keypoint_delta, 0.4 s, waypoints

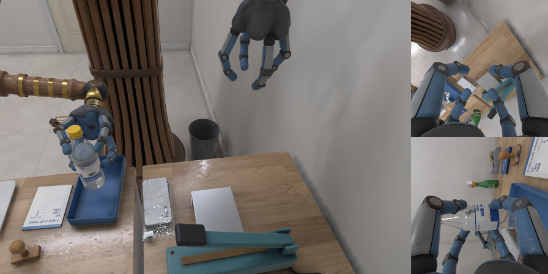R -289 543 452, 20 6 -98, 68 71 18, 80, tips 0 -52 178, 50 -2 179, 0 48 179, -48 0 178. L 136 329 571, 0 100 1, 98 0 20, 69, tips 0 44 178, 44 -1 179, -1 -44 178, -45 0 179. Camera 703, 5 70 71, 100 -6 0

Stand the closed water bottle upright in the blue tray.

R502518500506509504487488496t499514495i476513491m512479492r524487491 L500500500504500501495499499t500500500i500500500m500500500r500500500
